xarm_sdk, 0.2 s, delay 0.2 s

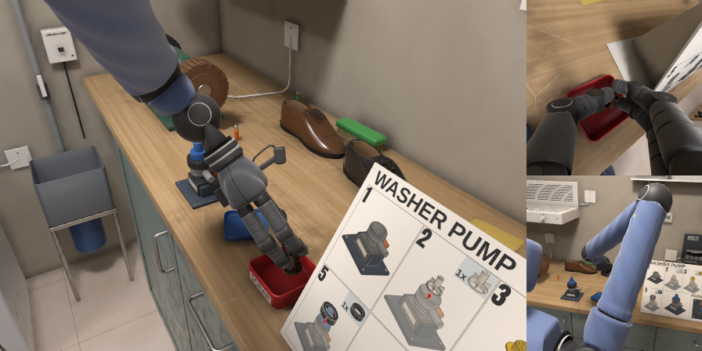R 675 -269 82, 33 -54 -77, -51 -79 34, 0, tips 0 -12 175, 15 5 176, -15 14 178. Base. Camera 385 -710 559, 40 74 -53, 87 -49 -2
arm.set_servo_cartesian([675.1, -269.2, 82.3, 156.1, -32.7, -19.2])
arm.set_gripper_position(0)
arm.move_thumb(0.0, -11.8, 175.5)
arm.move_index(15.2, 5.2, 175.7)
arm.move_middle(-15.2, 14.1, 178.1)
base.move(0.0, 0.0, 0.0)

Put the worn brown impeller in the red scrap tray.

arm.set_servo_cartesian([673.9, -272.4, 55.5, 156.1, -32.7, -19.1])
arm.move_thumb(0.0, -7.4, 173.5)
arm.move_index(15.2, 5.6, 175.7)
arm.move_middle(-15.2, 7.0, 175.7)
